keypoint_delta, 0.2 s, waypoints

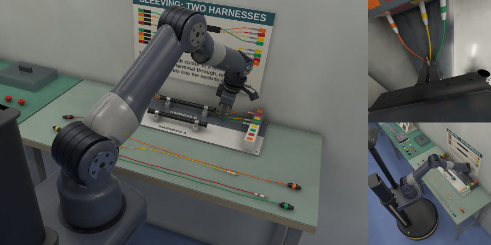R 181 658 1072, -10 97 23, -30 19 -93, 5. Base. Camera 691, 3 55 83, 100 -6 0

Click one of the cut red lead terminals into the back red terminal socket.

R510487496497501496500499506
